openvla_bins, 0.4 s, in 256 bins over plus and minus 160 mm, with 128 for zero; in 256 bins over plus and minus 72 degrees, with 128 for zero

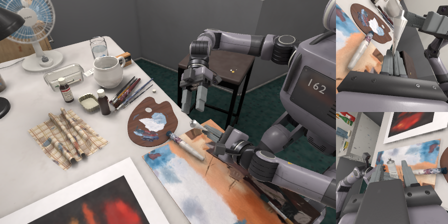R 75 -12 712, -16 93 -32, -69 13 71, 47. L 129 60 745, -53 -37 76, 48 -87 -8, 6. Camera 663, -2 -73 -69

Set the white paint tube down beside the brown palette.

129 131 127 128 128 128 128 128 128 128 128 128 128 14
